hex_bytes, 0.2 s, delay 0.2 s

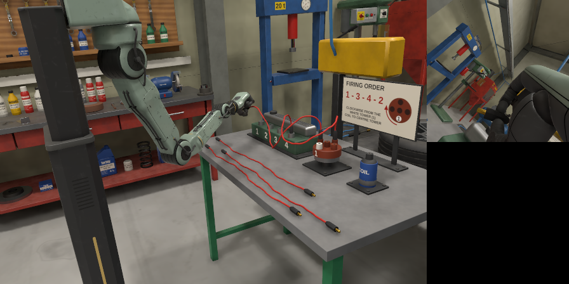R 152 395 1648, 53 62 57, 32 -77 55, 3, tips 22 40 128, 24 69 130, 8 54 76, -13 52 67. Base. Camera 575, -3 32 95, 100 8 0

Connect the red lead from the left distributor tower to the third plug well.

6F57C68267BC7086ACFFF800800800800800800800800800800800800800800800
